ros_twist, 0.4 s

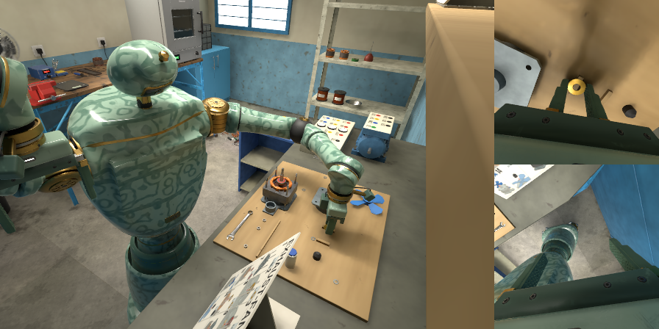R 318 -278 316, 0 0 -100, 0 -100 0, 110. L 564 318 30, 0 0 -100, 51 -86 -1, 29. Base. Camera 777 -272 633, -59 59 -56, 69 72 3

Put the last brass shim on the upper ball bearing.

right_twist: {linear: {x: 0.000, y: 0.000, z: 0.000}, angular: {x: 0.00, y: 0.00, z: 0.00}}
right_gripper: {position: 0.110}
left_twist: {linear: {x: -0.009, y: 0.001, z: 0.057}, angular: {x: 0.00, y: 0.00, z: 0.00}}
left_gripper: {position: 0.025}
cmd_vel: {linear: {x: 0.000, y: 0.000}, angular: {z: 0.000}}
